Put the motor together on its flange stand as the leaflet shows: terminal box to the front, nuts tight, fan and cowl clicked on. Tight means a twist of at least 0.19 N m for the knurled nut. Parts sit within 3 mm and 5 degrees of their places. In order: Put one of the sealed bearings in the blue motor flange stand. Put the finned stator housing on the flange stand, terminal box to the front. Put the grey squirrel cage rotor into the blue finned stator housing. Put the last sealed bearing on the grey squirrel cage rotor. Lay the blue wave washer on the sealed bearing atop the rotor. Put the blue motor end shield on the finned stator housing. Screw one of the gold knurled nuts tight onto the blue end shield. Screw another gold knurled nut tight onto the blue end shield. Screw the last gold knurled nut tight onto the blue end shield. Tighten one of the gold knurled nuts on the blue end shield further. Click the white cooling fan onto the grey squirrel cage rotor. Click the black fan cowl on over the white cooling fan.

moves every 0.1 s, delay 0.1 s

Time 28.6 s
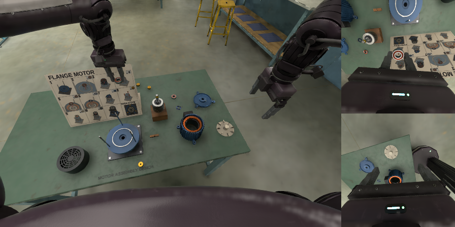C555 R582600328500600499504499400110e616514263 L441600362500600500400500497033e413517293

L497507481500521500500
L497512475500529500500
L496515473500534500500
L496515472500536500500e485497489
L497515472500536499500e486496488
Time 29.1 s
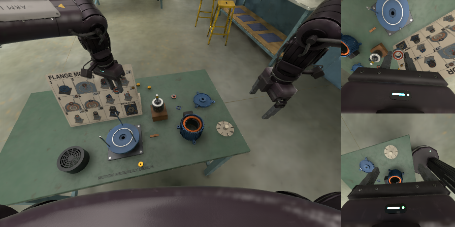C555 R583600328500600500504500400110e616514263 L439606349500600500415500552033e403516287

L497515471500536499500e486500489
L496514471500537500500e483508491
L496514471500537500500
L497515471500536500500e484511492
L497515472500537500500e485511492
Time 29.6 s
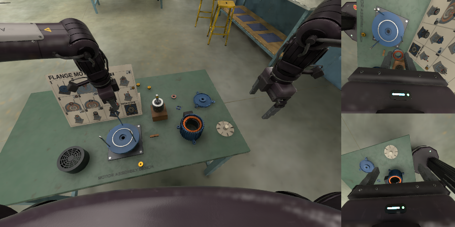C555 R583600328500600500504500400110e616514264 L438614336500600500462500593033e395517281

L497516473500537500500e487511492
L497517474500536500500e487514493
L497523477500530500500
L498531482500522500500e492520501
L499541489500511500500e497528508
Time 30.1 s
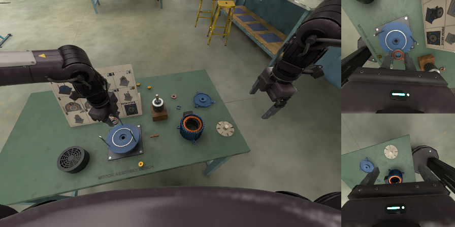C555 R583600328500600500504500400110e616514264 L437625323500600500524500597033e387524277

L499545496500503500500e500532511
L499539499e502528510
L500528499501500500500e501521506
L500517499e500516503
L500509498e499511501
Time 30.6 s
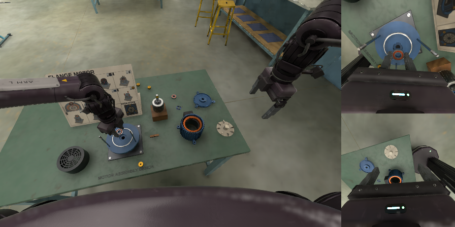C555 R583600328500600500504500400110e616514263 L437645321500600499531501595033e386538280

hold
hold
hold
hold
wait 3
L500505499
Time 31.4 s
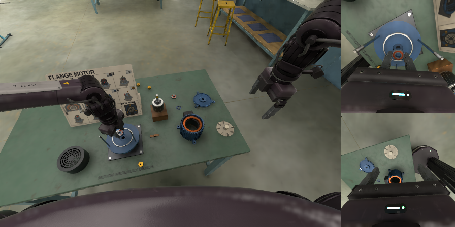C555 R583600328500600500504500400110e616514264 L437647321500600500530500595033e386541280

L500511499
L499516499
L499517500
L500517499
L501515499
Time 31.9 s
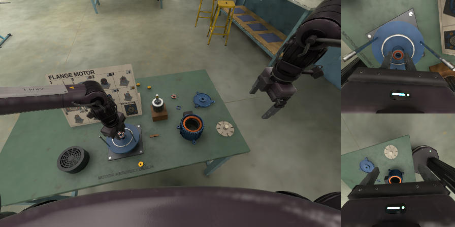C555 R583600328500600500504500400110e616514264 L436654321500600500530500595033e387545282

L499510499
L499505499
L500503499
hold
hold
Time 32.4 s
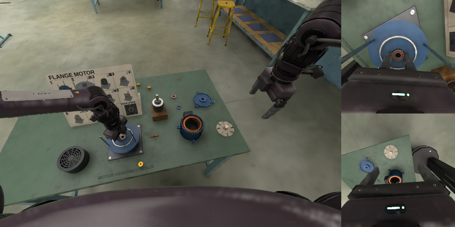C555 R583600328500600500504500400110e616514264 L436659321500600500530500595034e388547283

L500499499
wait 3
L499500499500500500515
L499500499500500500511
hold
hold
L500500499
hold
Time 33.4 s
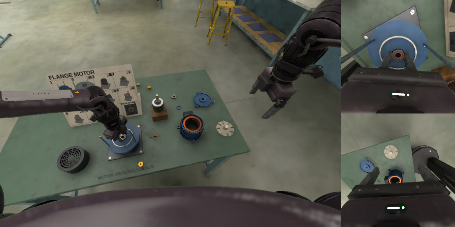C555 R583600328500600500504500400110e616514264 L436659321500600500530500595042e388547283

hold
hold
R494503501500504500460 L500493499
R487508504500509500500 L500485499
R477515509500515500500e489503524 L499471499
R467520514500522500500e485508533 L499460499
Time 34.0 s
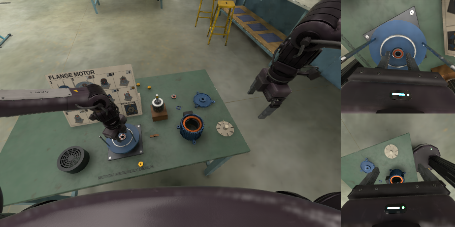C555 R580601329500600499497499400105e614514266 L437656321500600500531500595044e387546282

R462524517500526500500 L500453499
R459526518501527500500 L499451499
R459526518501528500500 L496450499
R459525517501528500500e473519536 L490451499e494479486
R459526517501528500500 L479456500e493476482
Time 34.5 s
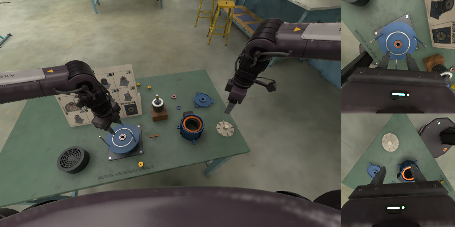C555 R560615339500600499451500413070e603519285 L436631321500600500530500595044e383536276

R460526518501528500500 L469462501e491482479
R460525519501527501500 L464465501e490486477
R460526518501527501500 L462467501e492487478
R460526517500528500500 L464469501e495488482
R462525517500527500500 L467471501e497487485
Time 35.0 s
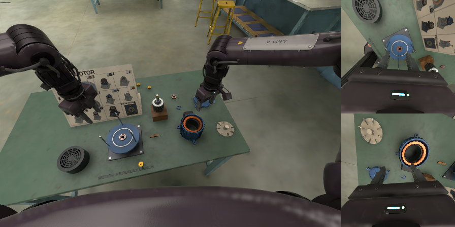C555 R538630349500600499414500449070e586530301 L420610322500600500530500595044e378527262

R471523513501520500500 L476479501e500487490
R483520508501513500500 L486487500e503489497
R493514504501507500500 L495492499e503493500
R500508501
R502503499
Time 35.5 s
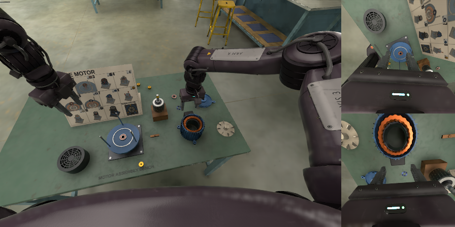C555 R524642356501600499402501480070e572540308 L408600322501600500530500595044e377522256

hold
hold
hold
hold
hold
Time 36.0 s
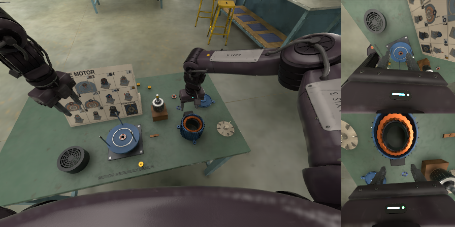C555 R524642356501600500402501480070e571541308 L408600322500600500530500595044e377521256

hold
hold
hold
R502500499 L503500499
hold
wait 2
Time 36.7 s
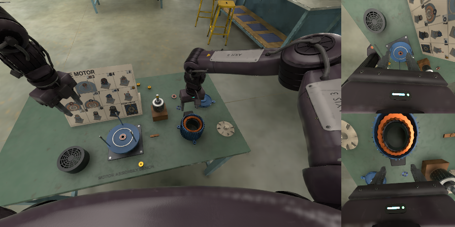C555 R524643356501600500402500480070e571541308 L409600322500600500530500595044e377521256

hold
R502504498
R502510498
R502519499
R502524499
R502527499
